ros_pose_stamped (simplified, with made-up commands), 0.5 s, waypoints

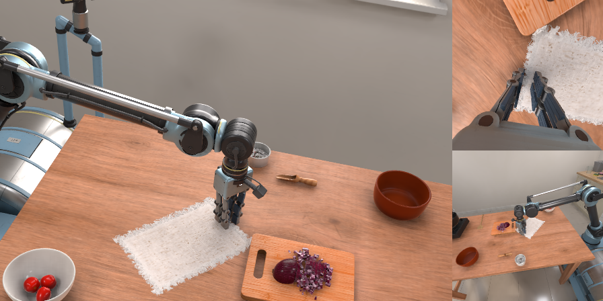R 266 797 22, 0 0 -100, 73 -68 0, 22. Camera 1342 880 1101, -78 -8 -63, -18 98 10
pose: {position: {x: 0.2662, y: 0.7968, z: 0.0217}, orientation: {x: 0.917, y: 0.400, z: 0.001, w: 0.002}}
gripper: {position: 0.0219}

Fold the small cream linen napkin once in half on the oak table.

pose: {position: {x: 0.2665, y: 0.7972, z: 0.0174}, orientation: {x: 0.917, y: 0.400, z: 0.000, w: 0.002}}
gripper: {position: 0.0063}
